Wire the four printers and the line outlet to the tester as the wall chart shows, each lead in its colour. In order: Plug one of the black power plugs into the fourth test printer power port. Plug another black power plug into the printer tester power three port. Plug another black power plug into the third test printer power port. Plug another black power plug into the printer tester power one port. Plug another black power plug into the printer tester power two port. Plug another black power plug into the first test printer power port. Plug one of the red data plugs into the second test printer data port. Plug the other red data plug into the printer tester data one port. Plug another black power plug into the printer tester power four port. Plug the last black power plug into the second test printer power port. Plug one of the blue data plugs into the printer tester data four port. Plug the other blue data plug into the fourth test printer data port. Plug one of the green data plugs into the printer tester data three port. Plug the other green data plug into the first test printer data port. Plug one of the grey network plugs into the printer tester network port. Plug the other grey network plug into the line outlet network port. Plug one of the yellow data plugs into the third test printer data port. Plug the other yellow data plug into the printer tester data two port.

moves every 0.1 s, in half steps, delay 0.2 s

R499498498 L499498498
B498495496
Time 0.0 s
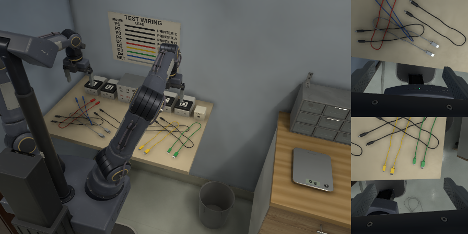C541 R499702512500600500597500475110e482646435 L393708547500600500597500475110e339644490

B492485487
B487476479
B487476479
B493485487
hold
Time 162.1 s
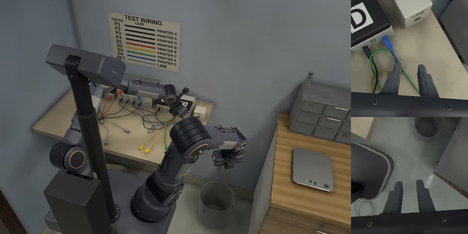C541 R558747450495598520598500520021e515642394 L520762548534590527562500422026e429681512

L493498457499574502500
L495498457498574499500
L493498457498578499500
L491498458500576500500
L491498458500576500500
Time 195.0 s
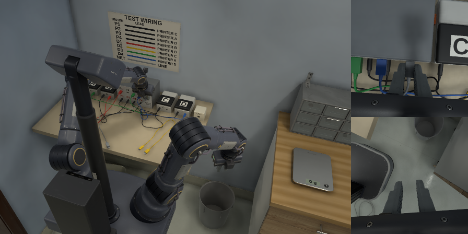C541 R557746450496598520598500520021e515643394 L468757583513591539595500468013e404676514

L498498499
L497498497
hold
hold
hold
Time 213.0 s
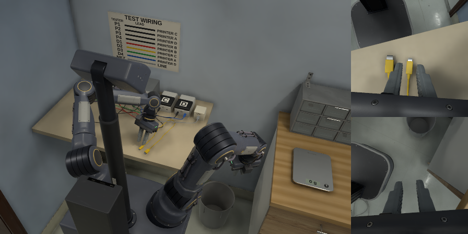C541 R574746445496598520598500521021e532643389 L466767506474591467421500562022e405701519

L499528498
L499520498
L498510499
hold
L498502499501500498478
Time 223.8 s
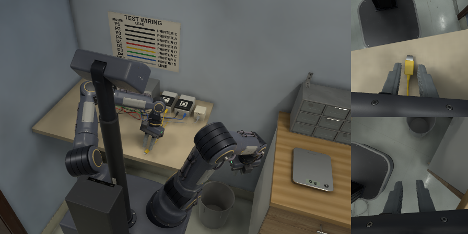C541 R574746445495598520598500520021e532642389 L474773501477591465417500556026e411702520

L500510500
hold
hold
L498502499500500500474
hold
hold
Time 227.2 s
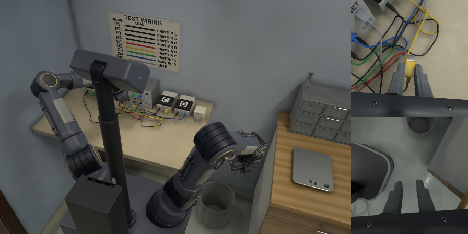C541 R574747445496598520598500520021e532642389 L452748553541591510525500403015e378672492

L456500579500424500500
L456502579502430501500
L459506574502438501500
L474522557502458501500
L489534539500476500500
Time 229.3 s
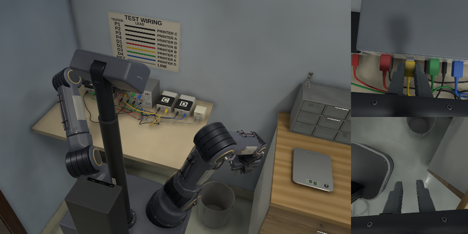C541 R574746445496598520598500521021e532642389 L438756591513591540595500470015e395675504

hold
L502498507
L501498502
L501498498
L501498496502500499500
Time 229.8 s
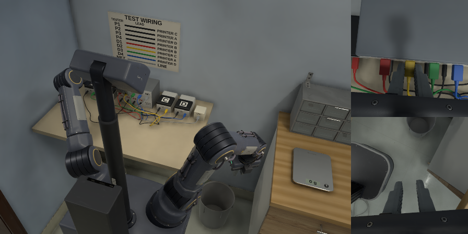C541 R574746445496598520598500521021e532642389 L439756593513591540595500469015e396676505

hold
hold
L501498498501500498512
hold
hold
hold
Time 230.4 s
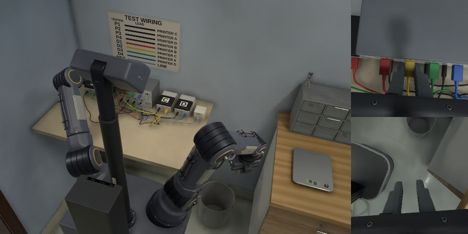C541 R574746445496598520598500520021e532642389 L439756593514590542595500469015e395675504

hold
hold
L496490493
L494476484
L486462467
L475460448498496501500
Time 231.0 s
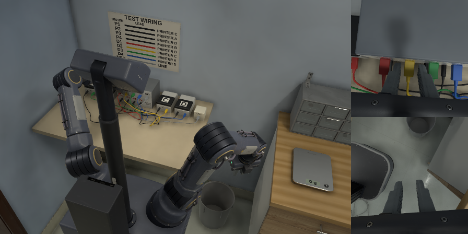C541 R574746445496598520598500520021e532642389 L439756592514590542595499469027e395675504

L462466427496492501500
L451476408493488502500
L441488399493484502500
L441496399491482502500e479456424
L439498396489478501500e482460422
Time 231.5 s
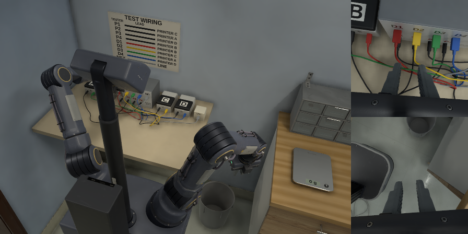C541 R574746445496598520598500521021e532642389 L431747576511591540597500475027e390662490

L439500396489478501500
L441500397487478501500
L441500399487478501500
L441498399487478501500
L439498396490478499500
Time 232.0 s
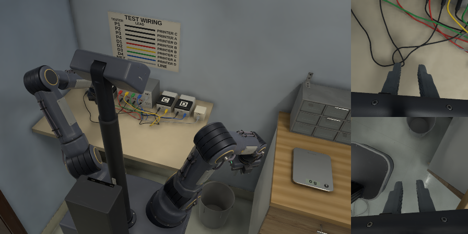C541 R574746445496598520598500521021e532642389 L416747551503594534600500492027e387650468

L441498399490480499500
L442500401490480499500
L448500409492484500500
L455500421494488500500
L463498438494492498500
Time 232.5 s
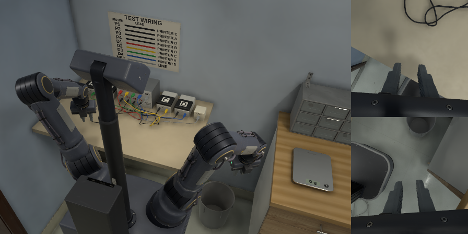C541 R574746445496598520598500521021e532642389 L400747524497597525599500512027e392643445

L472498451496496499500
L482500468
L492500485
hold
hold
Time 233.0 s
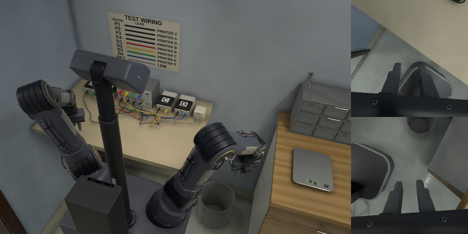C541 R574746445496598520598500520021e532642389 L390747506496598521598500520027e398641432

hold
hold
hold
L500500500
hold
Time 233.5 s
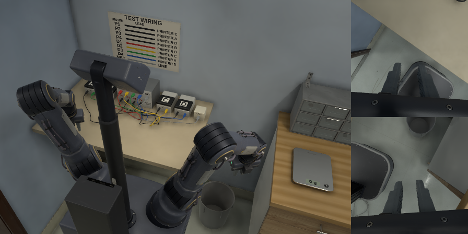C541 R574746445496598520598500520021e532642389 L389747506496598521598500520027e398641432

hold
hold
hold
hold
hold
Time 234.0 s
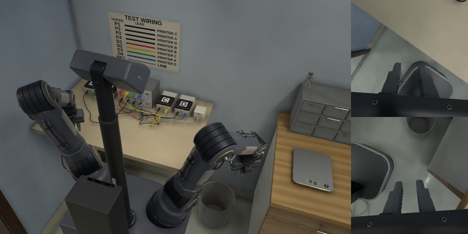C541 R574746445496598520598500520021e532642389 L389747506496598521598500520027e398641432

done
